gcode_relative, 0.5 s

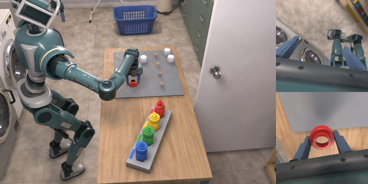R 432 -348 911, 0 -1 -100, 93 -36 0, 56. L 286 366 1077, 1 0 -100, 0 -100 0, 110. Base. Camera -250 -1434 2017, 40 61 -68, 83 -55 0

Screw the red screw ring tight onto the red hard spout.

T1 G91 G1 X6.8 Y-102.2 Z53.4 A0.2 B0.5 C19.7 S46.3
